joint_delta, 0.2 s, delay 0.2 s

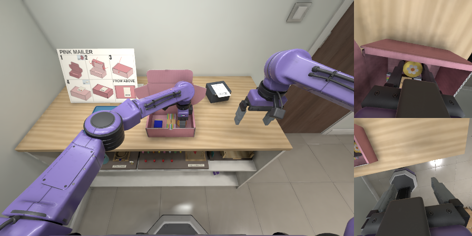R joints 125 64 68 113 -35 -114 86, 450 -270 219, 0 0 -100, -2 -100 0, 94. L joints 85 -4 80 44 -57 -96 -13, 596 -29 24, 0 0 -100, -100 0 0, 49. Torso joints 706. Base. Head 0 50. Camera 127 0 618, 64 0 -77, 0 -100 0

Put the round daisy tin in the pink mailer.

L496500496499495509493511 B500500500
